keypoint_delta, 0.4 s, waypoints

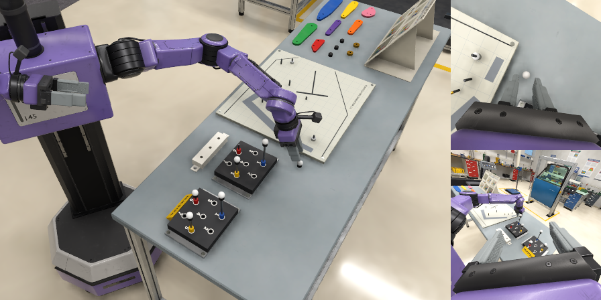R -349 674 783, 96 25 13, 22 -40 -89, 94. L 223 1010 885, 32 94 -10, -30 0 -95, 31. Base. Camera 1869, 0 75 66, 100 0 0

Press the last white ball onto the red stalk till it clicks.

R500500500 L513539495 B500500500
